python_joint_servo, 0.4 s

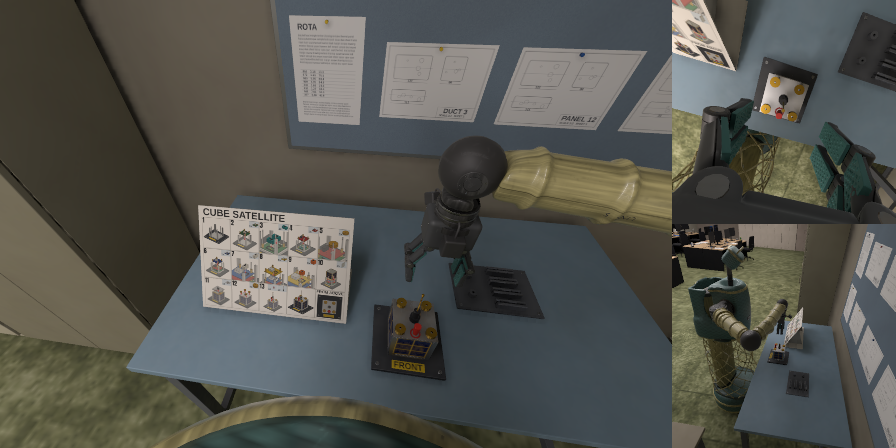R joints 99 41 93 131 101 92 81, 513 -55 304, 0 0 -100, 17 -99 0, 80. Torso joints 715. Base. Camera 129 24 749, 70 22 -68, 30 -95 0
arm.servo_j([1.736, 0.712, 1.615, 2.287, 1.765, 1.607, 1.414])
arm.gripper.move(0.080)
torso.move(0.715)
base.move(0.000, 0.000, 0.000)

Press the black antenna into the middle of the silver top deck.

finish()
